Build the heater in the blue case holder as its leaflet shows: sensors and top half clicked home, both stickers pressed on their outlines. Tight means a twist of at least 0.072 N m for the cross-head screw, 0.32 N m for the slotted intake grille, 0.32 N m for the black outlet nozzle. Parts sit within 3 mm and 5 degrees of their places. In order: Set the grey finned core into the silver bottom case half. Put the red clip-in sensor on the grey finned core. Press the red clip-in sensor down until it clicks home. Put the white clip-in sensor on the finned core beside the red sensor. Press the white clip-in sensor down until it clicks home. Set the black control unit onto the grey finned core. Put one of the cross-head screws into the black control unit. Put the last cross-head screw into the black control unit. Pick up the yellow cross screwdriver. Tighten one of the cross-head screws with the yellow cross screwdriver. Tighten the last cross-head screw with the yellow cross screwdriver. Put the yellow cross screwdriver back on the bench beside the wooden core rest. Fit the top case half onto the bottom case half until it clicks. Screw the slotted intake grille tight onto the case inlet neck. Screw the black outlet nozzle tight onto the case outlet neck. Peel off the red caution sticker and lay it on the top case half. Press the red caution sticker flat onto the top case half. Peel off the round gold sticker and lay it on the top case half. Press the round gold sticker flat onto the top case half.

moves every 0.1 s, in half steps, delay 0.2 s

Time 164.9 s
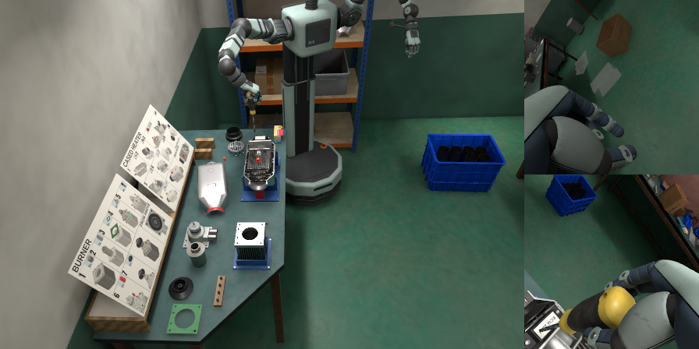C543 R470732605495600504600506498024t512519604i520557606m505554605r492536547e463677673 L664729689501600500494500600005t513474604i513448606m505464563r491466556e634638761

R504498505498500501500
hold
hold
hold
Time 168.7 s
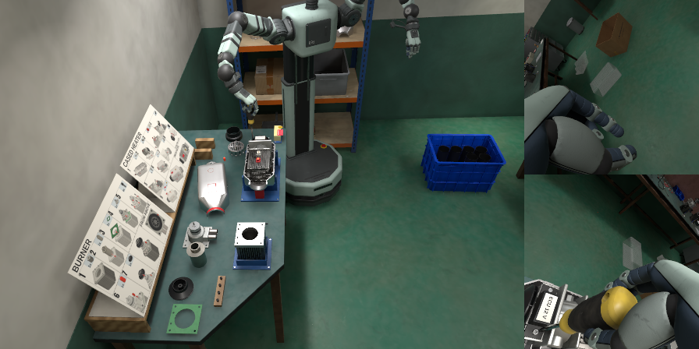C543 R469740604497600505575505434024t511519604i520557605m505554604r492536547e459664684 L664729690501600500494500600005t513474604i513448606m505464563r491466556e634638761

R493514508502618499500
R495514509502618499500
R495512509503618500500
R496512511503618500500t504523493
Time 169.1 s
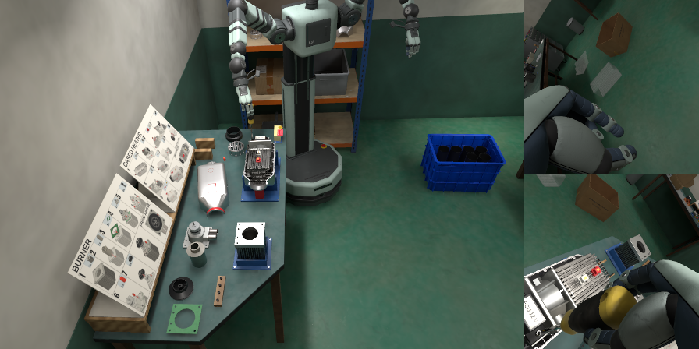C543 R468741605503600505498505400024t511519604i520556605m505554604r492536547e465655689 L665729689501600500494500600005t513474604i513448606m505464563r491466556e634638761

R497512510502618499500
R500512510502618499500
R502512509502618499500
R503512508502618499500
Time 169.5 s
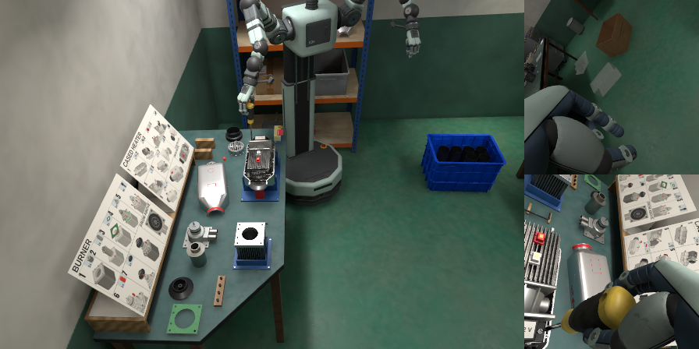C543 R468741606506600501422506437024t512518604i520557605m505554604r492536547e482654678 L665729689501600500494500600005t513474604i513448606m505464563r491466556e634638761

R502512506502610499500
R502512506502600499500
R504506505502574499500e570578453
R504494502502536499500
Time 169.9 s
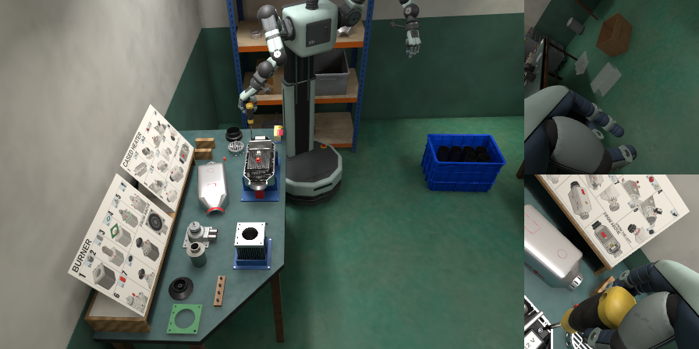C543 R468741607505600496401505515024t512518604i520557605m506554604r492536547e500668664 L665730689501600500494500600005t513474604i513448606m505464563r491466556e634638761

R498488504502486499500
R494490505500436500500e463426540
R494492505500404500500e446410561
R495494504500390500500e436424564
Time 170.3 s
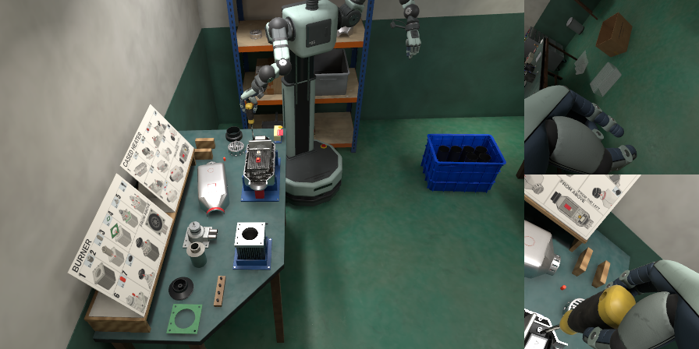C543 R468740606504600497404505526024t512519604i520557606m506555605r492536547e500664666 L665730688501600501494500600005t513474604i513448606m505464563r491466556e634638761

R497498500497384500500
R499500496497384500500
R498500494500384500500
R496500495501384502500
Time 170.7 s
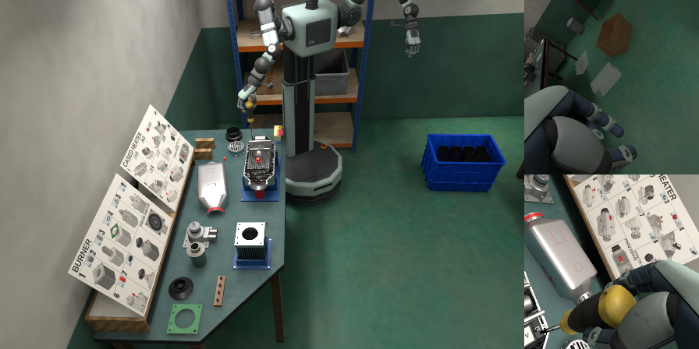C543 R468739607506600501416506447024t512519604i520557606m506555605r492536547e484651680 L665729690501600500494500600005t513474604i513448606m505464563r491466556e634638761

R496500498498384501500
R499498498498384501500
R500498497500384500500
R500498497500384500500
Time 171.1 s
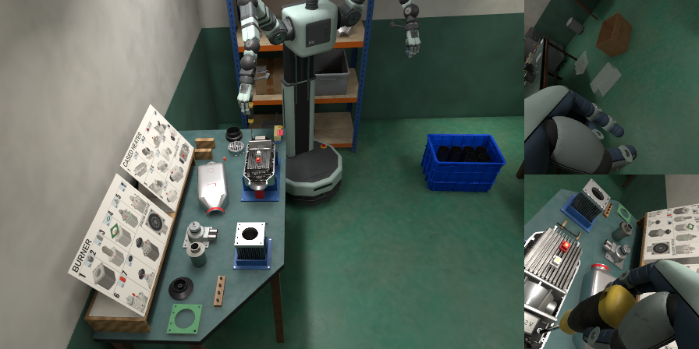C543 R468740606503600505486506401024t512519604i520557606m506555605r492536547e468652689 L664729689501600500494500600005t513474604i513448606m505464563r491466556e634638761

R502500499500382500500
R503498500500382500500
R504498502498384501500
R505498503498384501500
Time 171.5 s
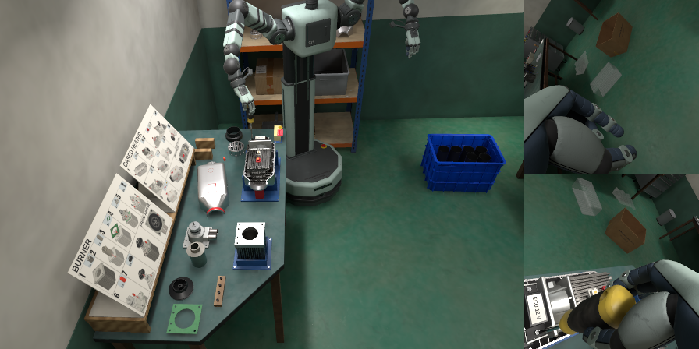C543 R468739605498600506567505426024t512519604i520557606m506555605r492536547e461664683 L664729689501600500494500600005t513474604i513448606m505464563r491466556e635638761

R503498508501402502500
R499500508501448502500
hold
hold
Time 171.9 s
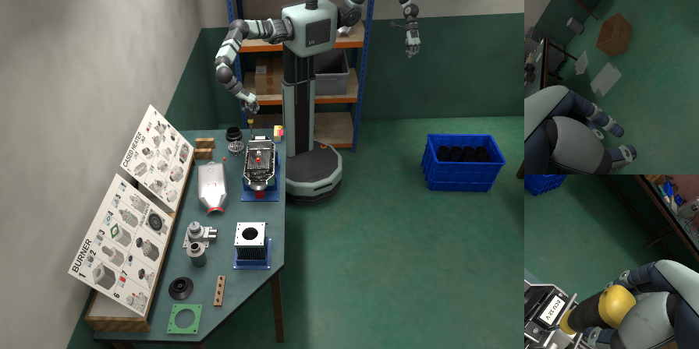C543 R469740604494600503600506493024t512519604i520557606m506555605r492536547e462679672 L664729689501600500494500600005t513474604i513448606m505464563r491466556e634638761

R502494506500500500500
hold
R504500505
R506502508
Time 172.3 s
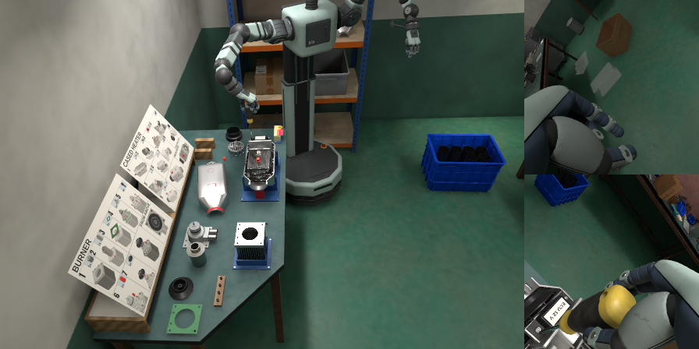C543 R469739605495600502600506495024t512519604i520557606m506555605r492536547e462680672 L664729689501600500494500600005t513474604i513448606m505464563r491466556e634638761

R507500512t504522494i498486496m499490496
R506498511
R503500508
R501502504
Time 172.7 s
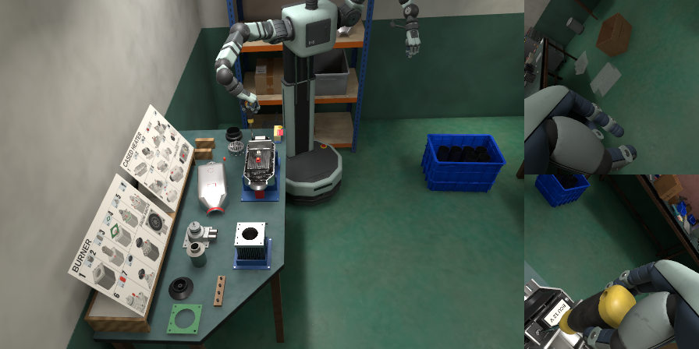C543 R470740606495600503600506495024t513519604i520557606m505554605r492536547e462678673 L664729689501600500494500600005t513474604i513448606m505464563r491466556e634638761

R501508502
R501510502t501522494
R502510503500518500500
R501510502502562499500
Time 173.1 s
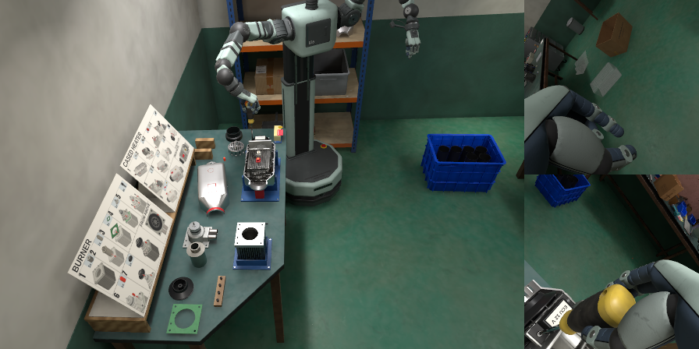C543 R470741606494600502600506495024t514519604i520557606m505554604r492536547e462679672 L664729689501600500494500600005t513474604i513448606m505464563r491466556e634638761

R497510500502600499500
R493510501502616499500e499422557
R493510501502620499500e504434553
R493510501500620500500
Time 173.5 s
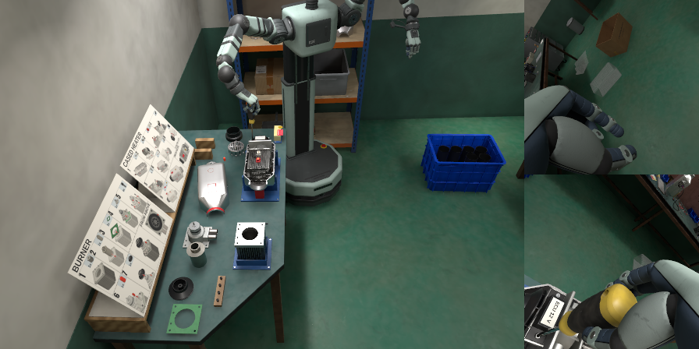C543 R470741605496600505584506447024t513519604i520557606m505554604r492536547e462665681 L664729689501600500494500600005t513474604i513448606m505464563r491466556e635638761

R491508502500620500500
R492508503500618500500
R492508503500618500500
R494508505500618500500t501523494
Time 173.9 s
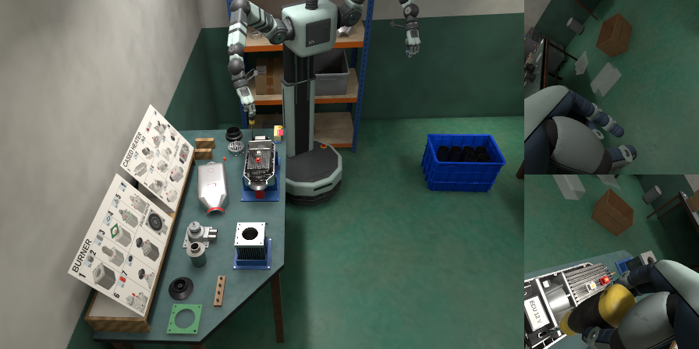C543 R469741605502600506513506401024t513519604i520557606m505554604r492536547e468654687 L664729689501600500494500600005t513474604i513448606m505464563r491466556e634638761

R494508505500618500500
R493508508500618500500
R493508508502618499500
R496508508502618499500
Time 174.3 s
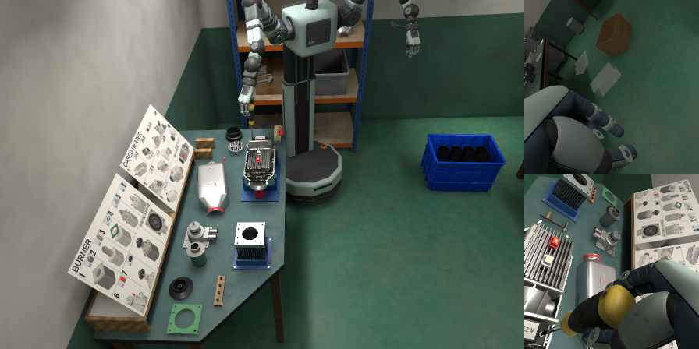C543 R468741605505600503433505426024t512518604i520557606m505554604r492536547e484652679 L665729689501600500494500600005t513474604i513448606m505464563r491466556e634638761

R497508510500618500500
R497508510500614500500
R499504508500600500500
R504494505500560500500
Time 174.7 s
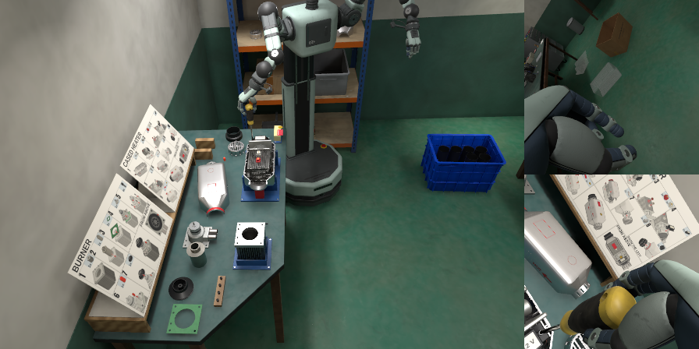C543 R467741606505600497400505503024t511518604i520556606m505554604r492536547e500665666 L665729689501600500494500600005t513474604i513448606m505464563r491466556e634638761

R502486503500510500500
R495486504500456500500
R495490504500414500500
R500494503500392500500
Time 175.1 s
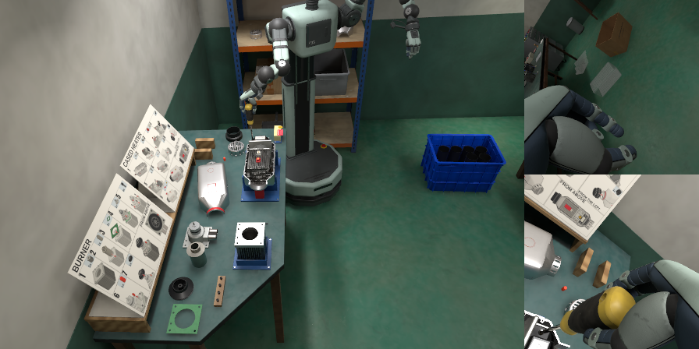C543 R468740606504600497405505532024t511519605i520557606m505554605r492536547e502667664 L665730688501600500494500600005t513474604i513448606m505464563r491466556e634638761

R502496499500386500500
R503498495498384501500
R503500495498384501500
R503500498500384500500
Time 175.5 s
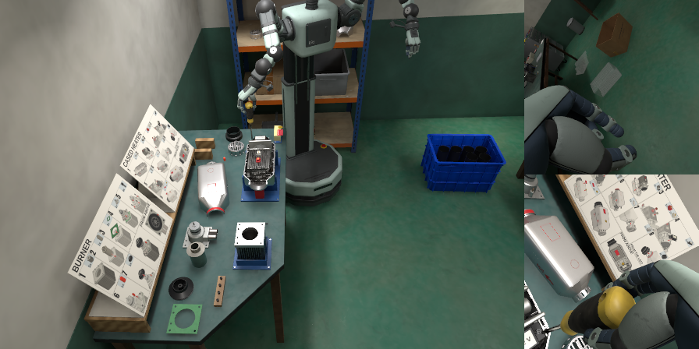C543 R468739606506600501411506454024t511519605i520557606m505554605r492536547e486652678 L664729690501600500494500600005t513474604i513448606m505464563r491466556e634638761

R503500500500384500500
R501498502500384500500
R501498502500384500500
R502498503500384500500
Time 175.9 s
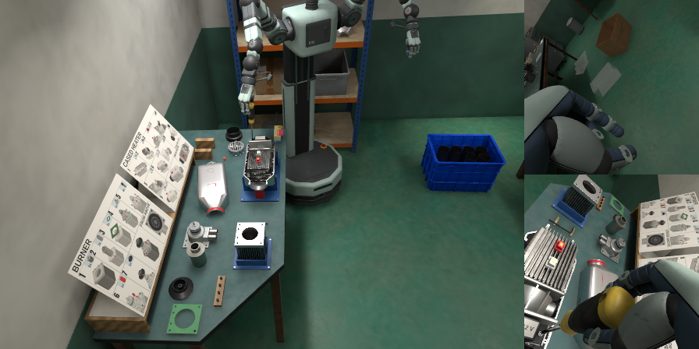C543 R469740605503600506478506403024t511519605i520557606m505554605r492536547e469652688 L664729689501600500494500600005t513474604i513448606m505464563r491466556e634638761

R502498503498384501500
R501500504498382501500t504523493
R502500506500382500500
R502498509501384502500
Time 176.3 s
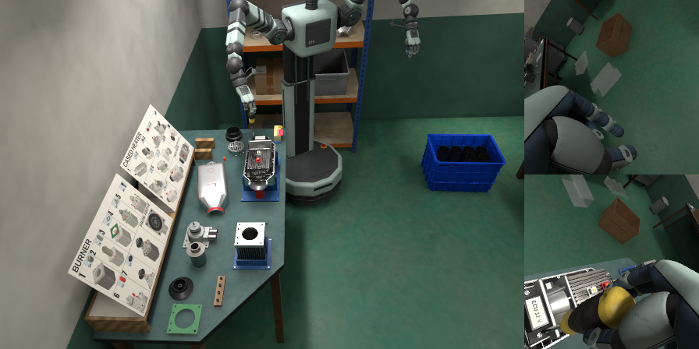C543 R470739605498600505560505420024t511519605i520557606m505554605r492536547e461662684 L664729689501600500494500600005t513474604i513448606m505464563r491466556e634638761

R500498510501390502500
R499498508500428500500
R499500508500474500500
R503496508500496500500
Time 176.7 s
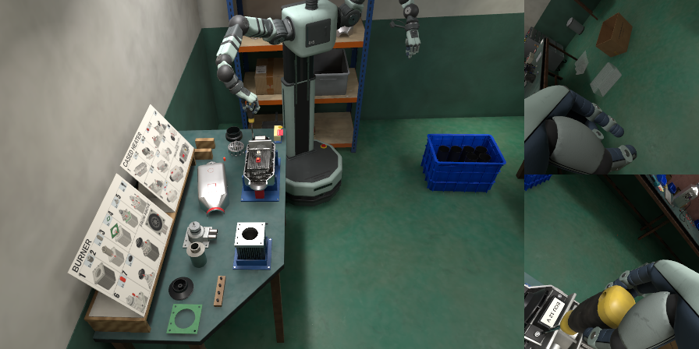C543 R470740605495600503599506490024t512519605i520557606m505554605r492536547e462677673 L664729689501600500494500600005t513474604i513448606m505464563r491466556e634638761

hold
R501496504
hold
hold
